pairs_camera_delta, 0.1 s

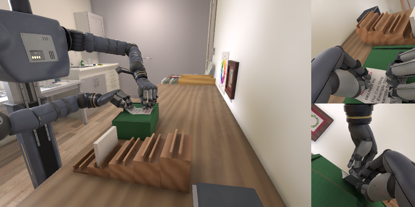R -116 13 702, 82 57 5, 56 -78 -29, 0, tips 15 41 124, 22 52 125, 4 51 124, -12 51 121, -28 50 110. L -47 13 687, 2 100 1, -53 0 85, 0, tips 15 -41 124, 21 -51 125, 4 -50 125, -12 -51 122, -27 -53 110. Camera 327, -2 -95 -31

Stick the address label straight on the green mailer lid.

R: position x=+0 y=+0 z=+0 thumb thumb_x=-1 thumb_y=+8 thumb_z=-3 index index_x=-1 index_y=-7 index_z=-3 middle middle_x=+0 middle_y=-5 middle_z=-3 ring ring_x=+0 ring_y=+0 ring_z=+0 little little_x=+0 little_y=+0 little_z=+0 | L: position x=-1 y=+11 z=+5 rotation rx=-0.1 ry=+0.0 rz=-0.2 thumb thumb_x=+0 thumb_y=-3 thumb_z=-1 index index_x=+0 index_y=+3 index_z=-1 middle middle_x=+0 middle_y=+1 middle_z=-1 ring ring_x=+0 ring_y=+0 ring_z=-1 little little_x=+0 little_y=+0 little_z=+0
